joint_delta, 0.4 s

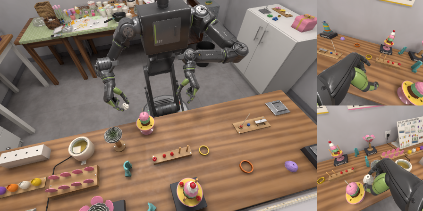R joints 4 40 18 131 42 -83 68, 454 -325 217, 41 52 -75, 79 -62 -1, 20, tips 16 22 124, 15 68 125, 6 44 65, -10 42 58, -21 41 52. L joints 66 29 -84 127 15 -88 138, 460 -15 184, 35 -62 -71, -87 -50 0, 39, tips 15 -10 125, 15 -84 125, 7 -43 74, -10 -40 66, -21 -40 59. Torso joints 455. Base. Camera 968 -242 820, -61 11 -79, 24 97 -6

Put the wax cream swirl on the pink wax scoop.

R579514430497544480496485t500507499i501493499m500500501r500500500l500499500 L500500500501500500500500t500500500i500500500m500499499r500500500l500500500 B500500500
